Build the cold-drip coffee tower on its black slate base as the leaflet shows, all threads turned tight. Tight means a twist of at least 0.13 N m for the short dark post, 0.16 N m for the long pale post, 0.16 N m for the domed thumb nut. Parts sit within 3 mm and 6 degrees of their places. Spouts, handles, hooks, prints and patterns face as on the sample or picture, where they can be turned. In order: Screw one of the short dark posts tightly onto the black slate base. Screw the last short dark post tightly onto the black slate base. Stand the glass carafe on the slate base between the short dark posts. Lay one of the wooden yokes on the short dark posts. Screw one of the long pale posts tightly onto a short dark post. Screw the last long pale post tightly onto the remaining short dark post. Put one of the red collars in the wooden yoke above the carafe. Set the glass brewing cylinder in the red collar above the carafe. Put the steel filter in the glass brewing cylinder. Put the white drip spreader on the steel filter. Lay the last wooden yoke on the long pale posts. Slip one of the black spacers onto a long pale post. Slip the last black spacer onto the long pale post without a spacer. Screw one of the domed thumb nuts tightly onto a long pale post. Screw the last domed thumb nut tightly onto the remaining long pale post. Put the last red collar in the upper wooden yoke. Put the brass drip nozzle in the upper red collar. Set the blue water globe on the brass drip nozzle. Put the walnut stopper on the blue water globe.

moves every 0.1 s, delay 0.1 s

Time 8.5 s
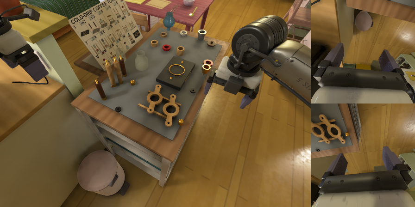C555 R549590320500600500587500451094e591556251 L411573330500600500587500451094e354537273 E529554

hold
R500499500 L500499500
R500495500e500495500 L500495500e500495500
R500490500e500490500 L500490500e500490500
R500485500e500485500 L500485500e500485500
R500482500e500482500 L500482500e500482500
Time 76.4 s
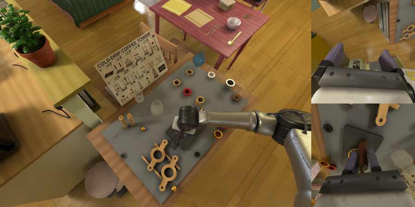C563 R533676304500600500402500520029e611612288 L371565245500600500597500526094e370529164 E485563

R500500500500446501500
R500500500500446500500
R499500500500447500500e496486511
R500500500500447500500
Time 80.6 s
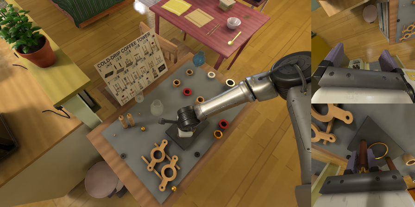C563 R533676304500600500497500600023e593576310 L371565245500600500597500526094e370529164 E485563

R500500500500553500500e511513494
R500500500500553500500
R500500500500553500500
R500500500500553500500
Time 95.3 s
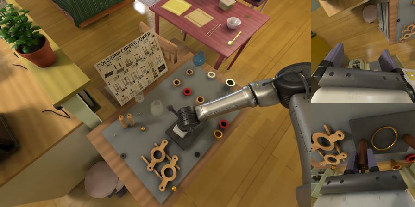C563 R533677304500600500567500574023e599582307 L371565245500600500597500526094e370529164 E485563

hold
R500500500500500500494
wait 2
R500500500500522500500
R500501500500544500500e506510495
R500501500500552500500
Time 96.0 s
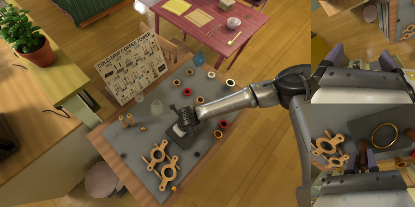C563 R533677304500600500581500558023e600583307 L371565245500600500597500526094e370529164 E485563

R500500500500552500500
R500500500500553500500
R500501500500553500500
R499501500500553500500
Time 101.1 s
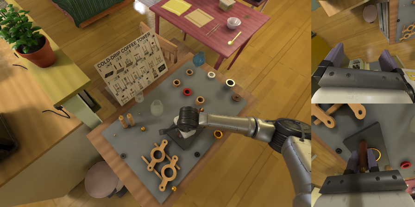C563 R533677304500600500454500589023e611618283 L371565245500600500597500526094e370529164 E485563

R500500500500528500500
R500500500500527500500
R500500500500517500500
R500500500500507500500
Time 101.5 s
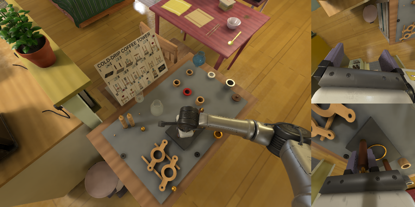C563 R533677304500600500489500599024e610621280 L371565245500600500597500526094e370529164 E485563

hold
R500500500500501500490
hold
hold
R500500500500502500500
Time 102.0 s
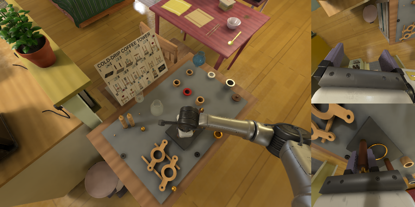C563 R533677304500600500491500600023e610622280 L371565245500600500597500526094e370529164 E485563

R500500500500504500500
R500500500500506500500
R500500500500507500500
hold
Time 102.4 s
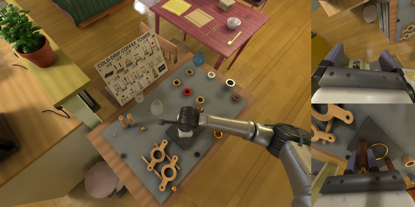C563 R533677304500600500496500600023e610622279 L371565245500600500597500526094e370529164 E485563

hold
R500500500500502500510
hold
hold
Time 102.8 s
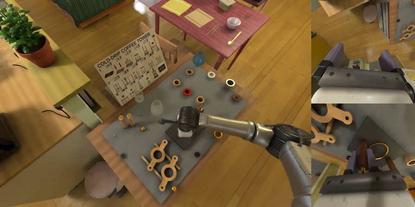C563 R533677304500600500498500600023e610622279 L371565245500600500597500526094e370529164 E485563

hold
hold
hold
hold
hold
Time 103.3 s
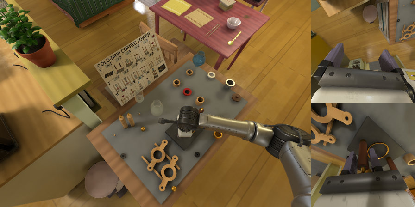C563 R533677304500600500499500600033e610622279 L371565245500600500597500526094e370529164 E485563

R500494500e501495504
R500488500
R501478501
R500470500500500500529
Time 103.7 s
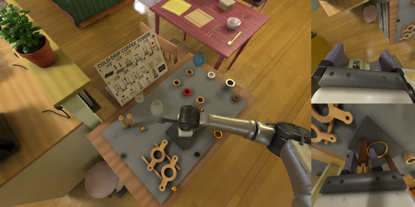C563 R533674304500600500499500600033e611621280 L371565245500600500597500526094e370529164 E485563

R499464501
R497463504
R492472511
R485484520500499500500
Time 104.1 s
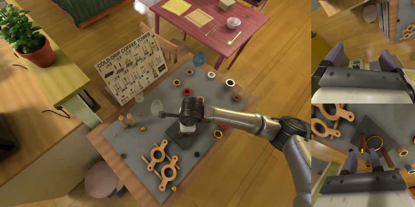C563 R532659305500600501499499600040e611617284 L371565245500600500597500526094e370529164 E485563

R478499529
R473510536500498500500
R470519540
R469525542500499500500
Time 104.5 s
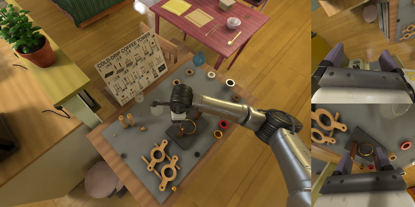C563 R522660318500600500497500600062e601617290 L371565245500600500597500526094e370529164 E485563

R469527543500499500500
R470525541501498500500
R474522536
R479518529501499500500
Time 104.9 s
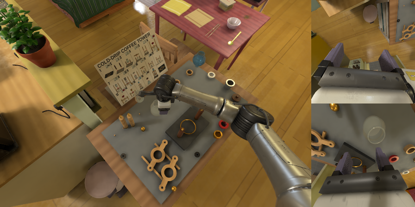C563 R509670336500600500495500600062e583619295 L371565245500600500597500526094e370529164 E485563

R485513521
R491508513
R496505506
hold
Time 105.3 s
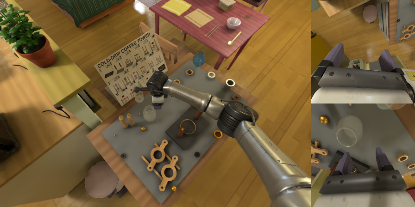C563 R504675343500600500495500600062e571618297 L371565245500600500597500526094e370529164 E485563

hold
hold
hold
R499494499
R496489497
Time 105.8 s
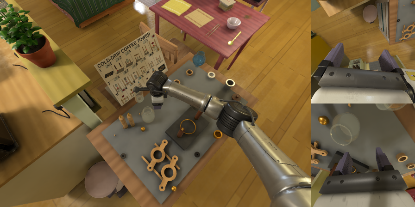C563 R504675344500600500495500600062e570618297 L371565245500600500597500526094e370529164 E485563

R487487491
R479489483
R474497479
R476507480
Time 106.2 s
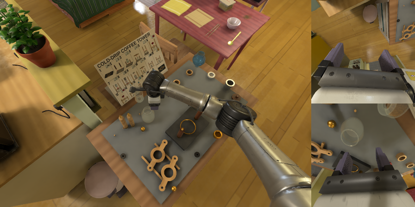C563 R499671340500600500495500600062e569617298 L371565245500600500597500526094e370529164 E485563

R484513486
R492514493
hold
R499503500
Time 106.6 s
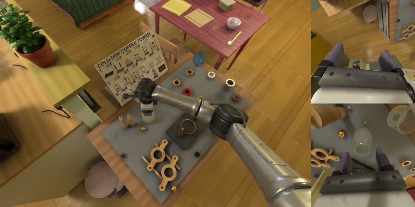C563 R492675334500600500495500600062e563620296 L371565245500600500597500526094e370529164 E485563

R500500501
hold
hold
R500504500
R499509500
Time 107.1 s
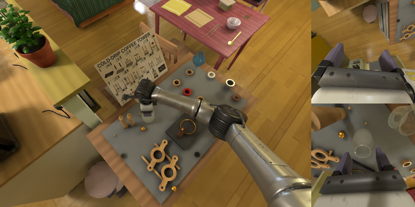C563 R491676334500600500495500600062e563620296 L371565245500600500597500526094e370529164 E485563

R499514500
R499516500
R500514500
R500510499
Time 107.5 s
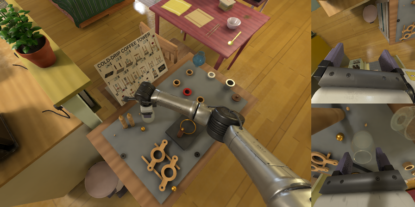C563 R491681334500600500495500600062e561622294 L371565245500600500597500526094e370529164 E485563

R500505500
R500502500
hold
R500500500500500500476
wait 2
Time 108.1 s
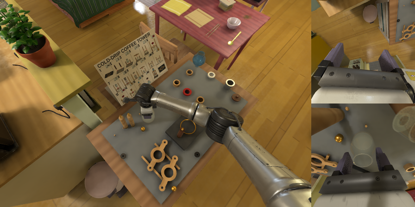C563 R491683334500600500495500600062e561623294 L371565245500600500597500526094e370529164 E485563

hold
hold
hold
hold
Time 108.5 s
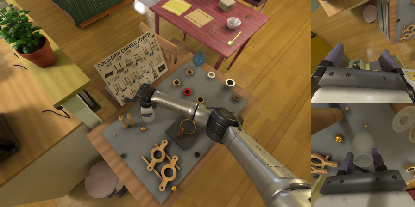C563 R491683334500600500495500600045e561623294 L371565245500600500597500526094e370529164 E485563

R500500500500500500493
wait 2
R500494500
R501487500
R505479502e511491508
R512475503
